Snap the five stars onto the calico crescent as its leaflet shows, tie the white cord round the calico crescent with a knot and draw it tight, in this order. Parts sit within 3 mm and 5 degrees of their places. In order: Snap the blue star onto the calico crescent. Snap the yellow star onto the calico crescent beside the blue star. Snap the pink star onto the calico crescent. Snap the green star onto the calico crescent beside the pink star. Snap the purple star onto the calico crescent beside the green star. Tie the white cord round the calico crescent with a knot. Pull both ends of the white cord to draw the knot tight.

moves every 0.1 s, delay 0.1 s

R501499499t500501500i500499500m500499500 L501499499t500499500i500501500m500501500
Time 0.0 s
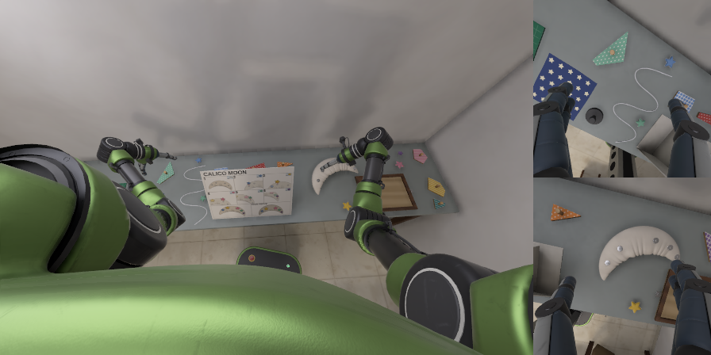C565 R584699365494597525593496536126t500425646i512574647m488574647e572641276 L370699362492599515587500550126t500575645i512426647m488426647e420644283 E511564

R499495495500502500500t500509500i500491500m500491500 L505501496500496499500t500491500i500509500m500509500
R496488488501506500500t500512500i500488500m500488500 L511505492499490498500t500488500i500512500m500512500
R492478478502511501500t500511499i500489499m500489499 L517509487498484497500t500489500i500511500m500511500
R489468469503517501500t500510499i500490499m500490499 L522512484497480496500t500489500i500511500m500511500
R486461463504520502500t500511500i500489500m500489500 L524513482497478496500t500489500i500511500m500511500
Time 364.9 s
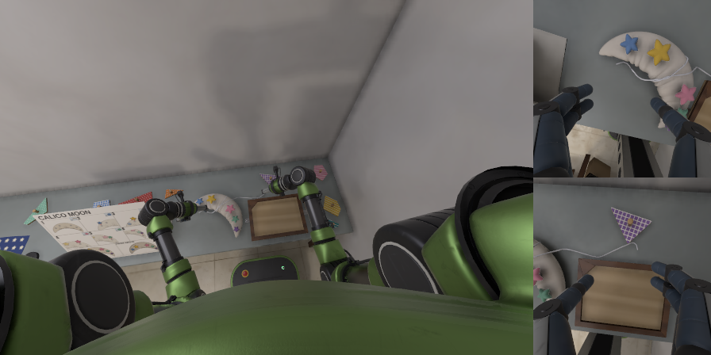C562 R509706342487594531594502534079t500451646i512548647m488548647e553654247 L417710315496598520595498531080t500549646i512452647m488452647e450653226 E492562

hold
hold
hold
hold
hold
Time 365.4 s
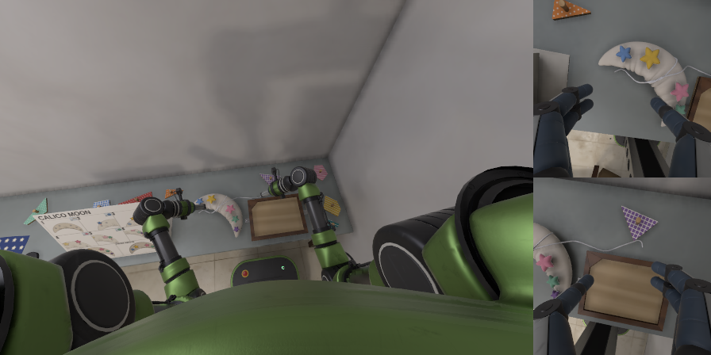C562 R507702339484594530592503539079t500451646i512548647m488548647e554654245 L417706316496597525597498523080t500549646i512452647m488452647e450653226 E492562

hold
hold
hold
hold
hold
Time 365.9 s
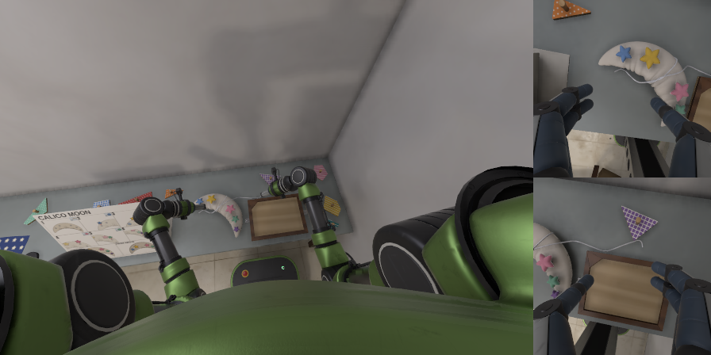C562 R507702339484594530592503539079t500451646i512548647m488548647e554654246 L417706316496597525597498523080t500549646i512452647m488452647e450653226 E492562

done
